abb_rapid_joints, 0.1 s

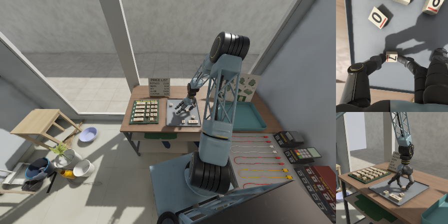R joints 31 48 12 107 -16 27 -92, 657 -219 37, 1 3 -100, 9 100 3, 29, tips 0 -28 175, 30 114 166, 0 24 178, -30 114 166. Torso joints 563. Camera 13 181 908, 60 -18 -78, -29 -96 0
MoveAbsJ [30.6,48.0,12.4,106.9,-16.3,26.9,-92.2], vmax, fine, tool0;
g_MoveTo 28.9;
Set_thumb [0.0,-27.9,175.4];
Set_index [30.3,113.7,166.2];
Set_middle [0.0,24.3,177.9];
Set_ring [-30.3,113.7,166.1];
Set_torso [562.5];

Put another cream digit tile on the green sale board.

MoveAbsJ [30.7,46.3,12.8,107.3,-15.8,28.2,-91.9], vmax, fine, tool0;
g_MoveTo 14.3;
Set_thumb [0.0,-26.0,174.8];
Set_index [30.3,119.0,161.4];
Set_middle [0.0,21.0,177.1];
Set_ring [-30.3,118.7,161.8];
